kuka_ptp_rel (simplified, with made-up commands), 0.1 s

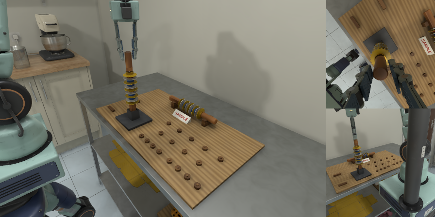R joints -13 8 4 96 -1 76 125, 444 121 327, 0 0 -100, 95 -31 0, 36. Torso joints 394. Base. Camera 92 -548 510, 54 68 -50, 79 -62 1

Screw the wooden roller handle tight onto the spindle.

PTP_REL {A1 0.70, A2 0.00, A3 0.85, A4 0.00, A5 -0.15, A6 0.00, A7 -11.98}
